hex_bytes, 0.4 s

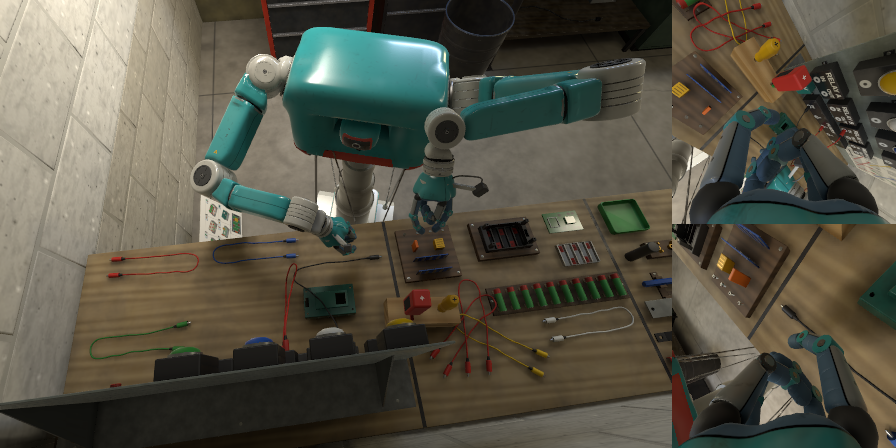R 57 899 358, 61 79 -1, -79 61 6, 0, tips 0 22 80, 15 0 123, 0 -7 98, -15 0 123. L 209 683 306, -1 79 -62, 27 -60 -76, 0, tips 0 -22 80, 16 0 123, 0 8 98, -15 0 123. Base. Camera 1860, 1 91 42, 100 -1 0

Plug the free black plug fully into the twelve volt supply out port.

88E7EEB237B0711652FFF800800800800800800800800800800800800800800800800800800FFF800800800800800800800800800800800800800800800
